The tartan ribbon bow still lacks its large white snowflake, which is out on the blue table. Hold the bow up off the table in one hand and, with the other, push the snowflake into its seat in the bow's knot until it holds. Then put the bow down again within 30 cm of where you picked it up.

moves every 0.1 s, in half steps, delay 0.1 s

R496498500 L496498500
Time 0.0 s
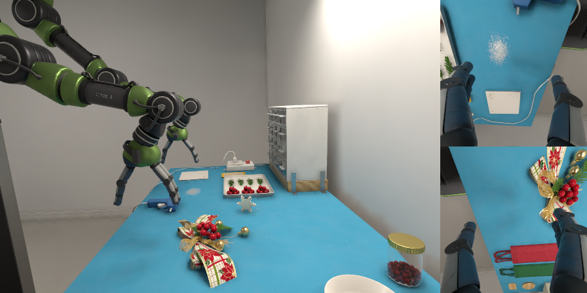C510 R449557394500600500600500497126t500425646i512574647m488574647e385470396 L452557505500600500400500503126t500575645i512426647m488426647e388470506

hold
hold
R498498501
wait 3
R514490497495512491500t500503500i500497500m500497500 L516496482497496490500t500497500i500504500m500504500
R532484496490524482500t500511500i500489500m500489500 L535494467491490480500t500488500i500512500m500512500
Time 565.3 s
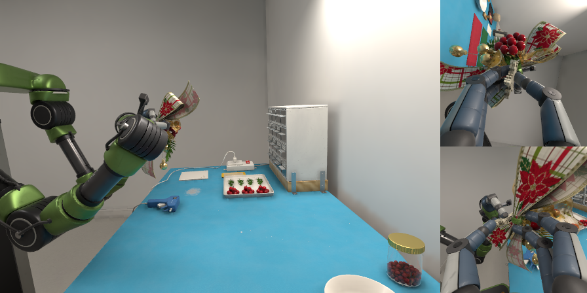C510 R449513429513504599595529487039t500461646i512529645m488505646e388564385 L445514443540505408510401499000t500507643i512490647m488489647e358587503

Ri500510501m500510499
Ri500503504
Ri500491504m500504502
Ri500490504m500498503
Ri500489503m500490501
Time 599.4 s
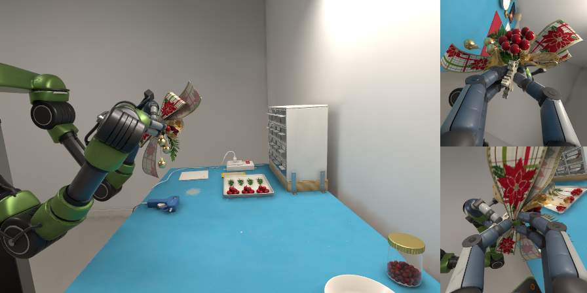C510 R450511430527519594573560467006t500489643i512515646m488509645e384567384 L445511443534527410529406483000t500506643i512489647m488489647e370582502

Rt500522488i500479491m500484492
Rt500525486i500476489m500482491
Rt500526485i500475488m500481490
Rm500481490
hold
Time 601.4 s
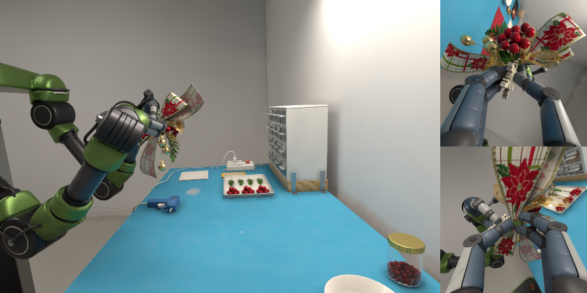C510 R450511429528519594573560466004t500491642i512516646m488509644e384567384 L444511441530529409532407481000t500506643i512489647m488489648e372580502

hold
hold
hold
hold
hold
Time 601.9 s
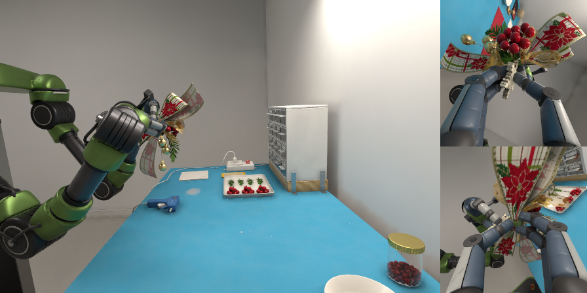C510 R450511429528519594573560466004t500491642i512516646m488509644e384567384 L444511441530529409532407481000t500506643i512489647m488489648e372580502

hold
L497498495501502502500
L497496490505504504500
L496494489506504506500
L496494489507504505500
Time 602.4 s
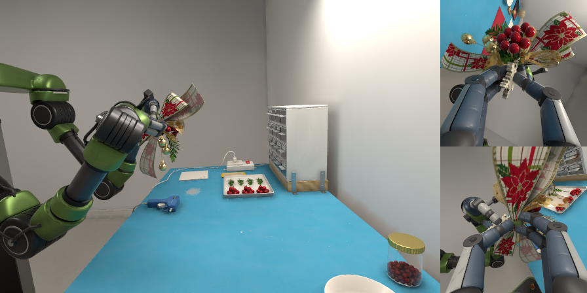C510 R450511429528519594573560466004t500492642i512517646m488509644e384567384 L444510441529531409533408479000t500506643i512489647m488489648e372580502

hold
hold
L496498493
hold
hold
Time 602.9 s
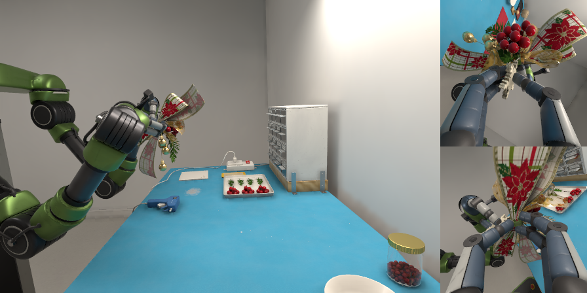C510 R450511429528519594573560466004t500492642i512517646m488509644e384567384 L444510440528534410534409477000t500505642i512488647m488488648e374578501

hold
hold
hold
L497502495497502495500
L495504496496502489500
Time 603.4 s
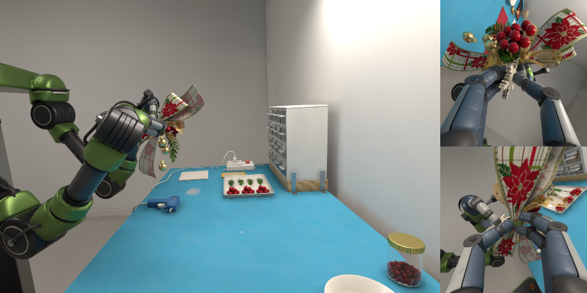C510 R450511429527519594573560466004t500492642i512517646m488509644e384567384 L444510440528534410534409477000t500505642i512488647m488488648e374578501

L495506496495500482500
L495506496495500482500
L497504495495500487500
L497502495
hold
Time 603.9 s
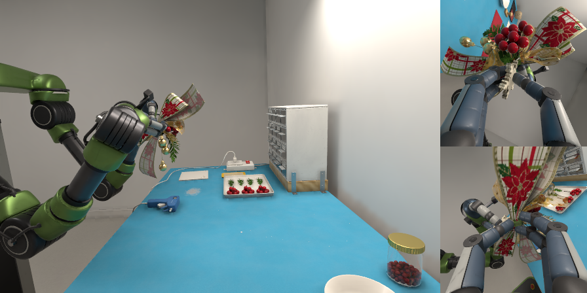C510 R450511429528519594573560466004t500492642i512517646m488509644e384567384 L444511440533528410526406480000t500505642i512488647m488488648e371581501

hold
hold
hold
hold
hold
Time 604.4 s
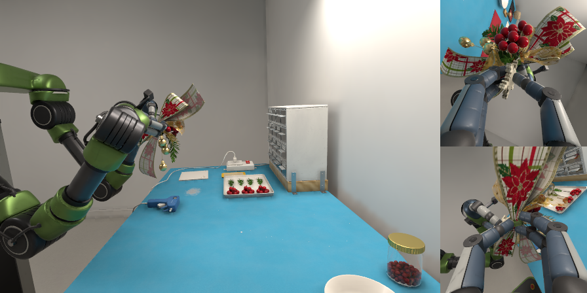C510 R450511429528519594573560466004t500492642i512517646m488509644e384567384 L444511440533528410525405480000t500505642i512488647m488488648e370581501

L499498498502504504500
L499496503504504507500
L499494507506506511500
L500494509505504513500
L501494511505504513500
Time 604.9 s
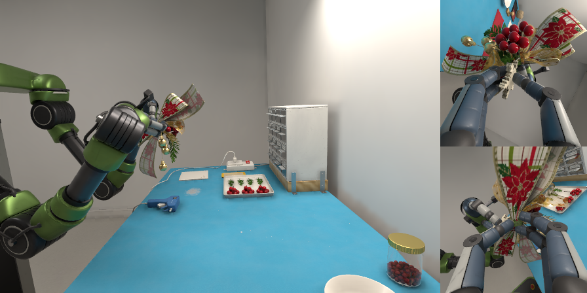C510 R450511429527519594573560466004t500492642i512517646m488509644e384567384 L444510441531531410528407478000t500505642i512488647m488488648e372580502

L502494512505504513500
hold
Rt500519490i500478491m500485493
Rt500515493i500481493m500488495
hold
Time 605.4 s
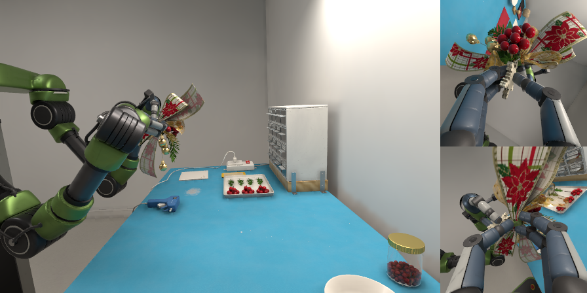C510 R450511430527519594573560467004t500491642i512517646m488509644e384568385 L445510442527535410534410475000t500505642i512488647m488488648e375578502

Rt500516492
hold
hold
Rt500515493i500482493m500489495
Rm500490495
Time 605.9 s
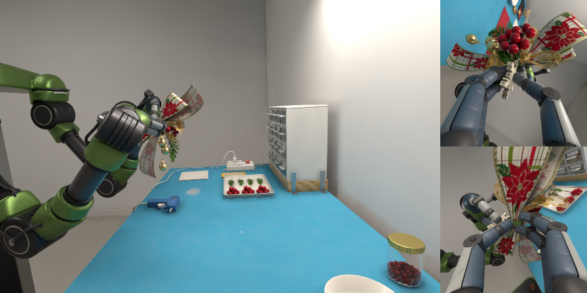C510 R450511430527519594573560467005t500491643i512517647m488509645e384567384 L445510442527535410534410475000t500505642i512488647m488488648e376578502

Rt500514493
hold
Rm500490496 L496498500500498500500
L495498498501492502500
L494498497503488501500
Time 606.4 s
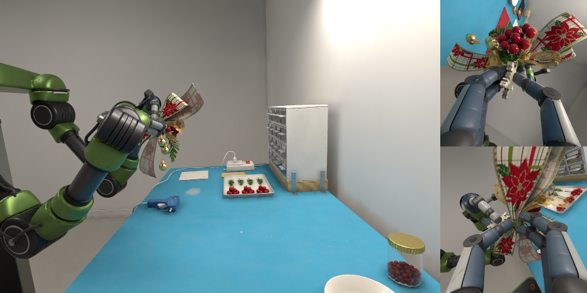C510 R450511430527519594573560467005t500490643i512517647m488509644e384567384 L445510442527535410534410475000t500505642i512488647m488488648e376578502

L494498497503484501500
L495498498503486501500
hold
Rt500513494i500483494m500491496 L497498504
L498498505
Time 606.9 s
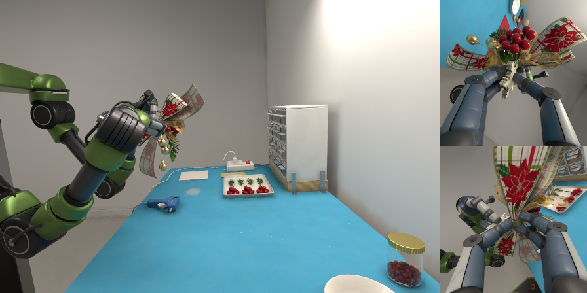C510 R450511430527519594573560467005t500491643i512517647m488509645e384567384 L444510442534537414538410477000t500505642i512488647m488488648e374579501

hold
hold
L499498503
Ri500484494
Rt500512494
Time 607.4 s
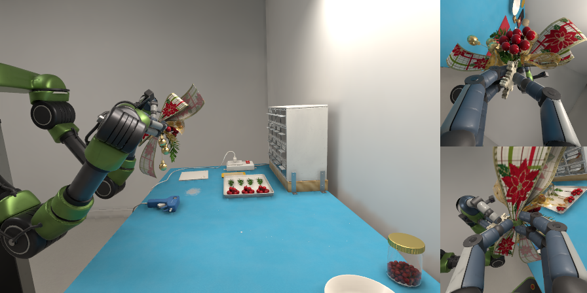C510 R450511430527519594573560467005t500490643i512517647m488509645e384567385 L444510443534537414538410477000t500505642i512488647m488488648e374579501

hold
hold
hold
hold
hold
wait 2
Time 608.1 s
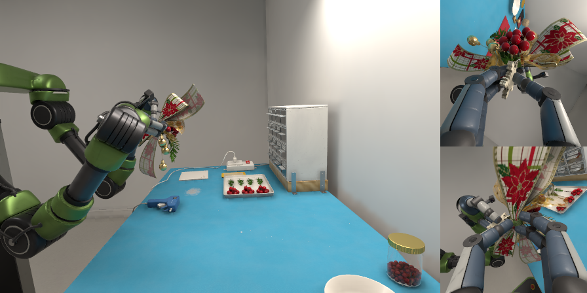C510 R450511430527519594573560467005t500490643i512517647m488509645e384567384 L445510443534537414538410477000t500505642i512488647m488488648e374579501

hold
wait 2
L498500501499498498500
L498500501499496498500
L498502501
L499502503499494498500
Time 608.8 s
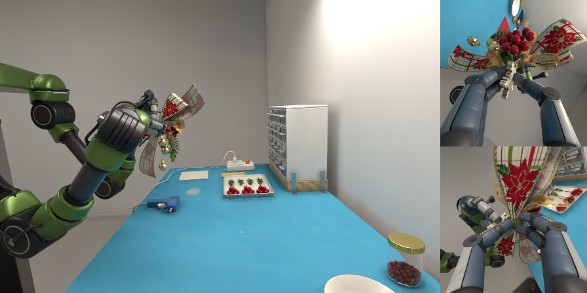C510 R450511430527519594573560467005t500490643i512517647m488509645e384567384 L445510443535537414537410477000t500505642i512488647m488488648e374579501

L500502504
L499500507
hold
hold
hold
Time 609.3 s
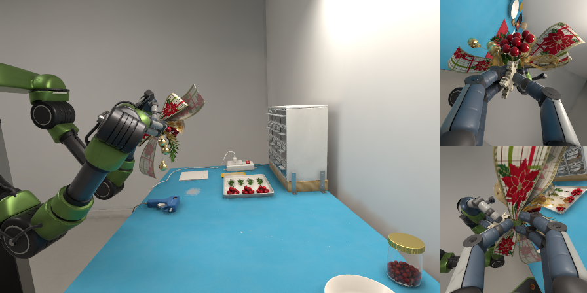C510 R450511430527519594573560467005t500490643i512517647m488509645e384567384 L445510443538536415537410478000t500505642i512488647m488488648e373580501

hold
hold
hold
hold
L499500507501500502500
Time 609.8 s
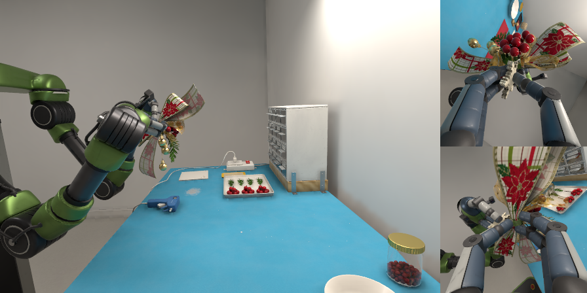C510 R450511430527519594573560467005t500490643i512517647m488509645e384567384 L445510443538536415537410478000t500505642i512488647m488488648e373580501

L501500511
L502500517
L502500520
L502500520
L500500516
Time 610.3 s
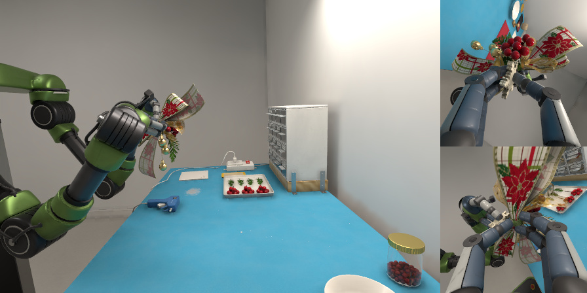C510 R450511430527519594573560467005t500490643i512517647m488509645e384567384 L446511446537537415538410478000t500505642i512488647m488488648e373579502

L500500512
L498500505
L496498497
L495496491
L494496485
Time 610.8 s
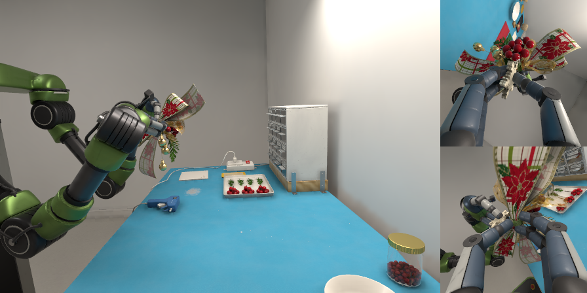C510 R450511430527519594573560467005t500490643i512517647m488509645e384567384 L446511447537537415538410478000t500505642i512488647m488488648e373579503

L494496485
hold
hold
L497498499
hold
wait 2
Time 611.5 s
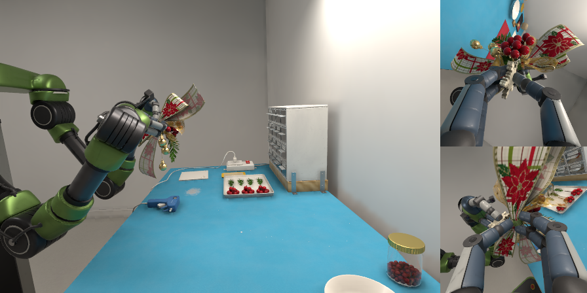C510 R450511430527519594573560467005t500490643i512517647m488509645e384567384 L445511445537537415538410478000t500505642i512488647m488488648e373579502

L497500499
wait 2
R496498502498504492500 L499502503496502493500
R495498503495508487500 L500504504493506488500
R493498504492510481500 L501506506492508481500
R492498502491510480500 L500506504491510480500
R492498502491510480500 L500506504490512478500
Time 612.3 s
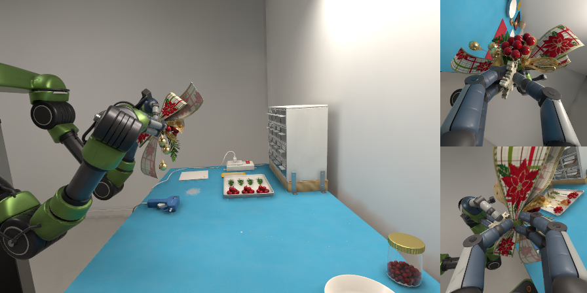C510 R450511430530520593575556464005t500490643i512517647m488509645e383568385 L445511445537534414534408479000t500505642i512488647m488488648e371581503

R494498501493512479500 L500508504490512478500
R493498504493512479500 L503508505491512480500
R495498503493512479500 L502506504491510480500
R495498503494508485500 L502504504494508485500
hold
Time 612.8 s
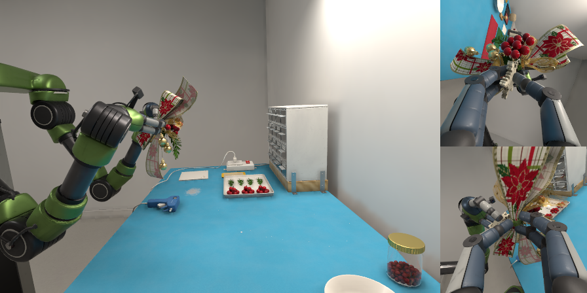C510 R449511430541519589579542455005t500490643i512517647m488509645e382570385 L446513446534522409518403483000t500505642i512488647m488488648e368583504

L498500501
hold
hold
hold
hold
